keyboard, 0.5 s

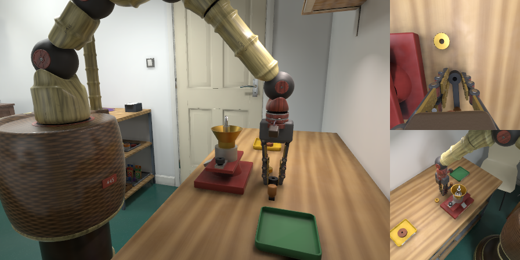R 235 323 694, 0 100 0, 94 0 -35, 28. Base. Camera 346, -1 23 97, 100 3 0

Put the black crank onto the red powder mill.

> a3 r60 w1 x8
